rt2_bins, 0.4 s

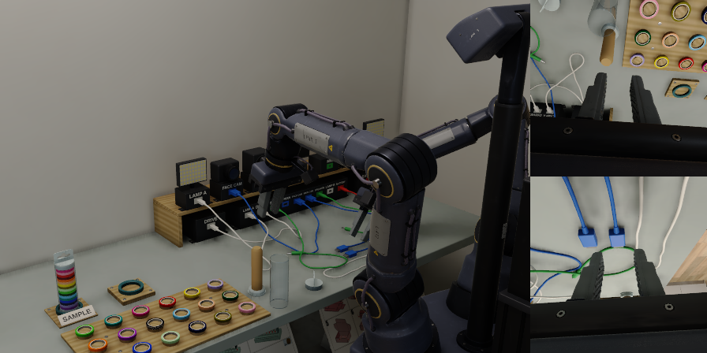R 412 -81 856, 0 57 -82, -100 0 0, 32. L 338 289 1047, 31 -1 -95, 1 100 0, 25. Base. Camera -702 1105 1593, 74 -58 -34, -61 -79 0

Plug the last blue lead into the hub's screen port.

0 128 139 113 128 130 128 181 128 128 128 128 128 128 197 128 128 128
